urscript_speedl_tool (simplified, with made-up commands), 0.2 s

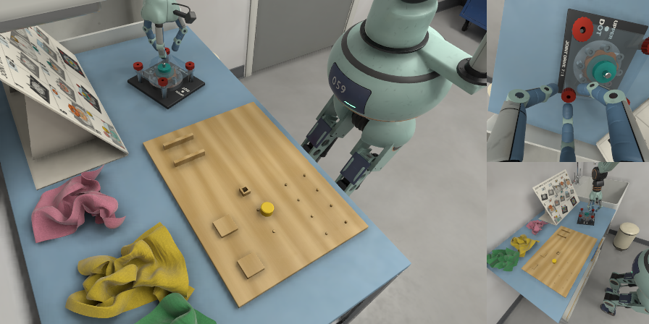R -177 540 828, 0 100 0, -87 0 -50, 34, tips 0 -26 146, 22 13 147, -22 12 147. Base. Camera 606, 4 77 64, 100 -6 0

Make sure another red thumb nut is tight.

speedl(in_tool([0.004, -0.004, 0.000, 0.00, 0.00, 0.02]), a=5)
rq_move(214)
set_thumb([0.000, 0.052, 0.001])
set_index([-0.021, -0.008, 0.001])
set_middle([0.026, -0.010, 0.000])
set_base([0.000, 0.000, 0.00])
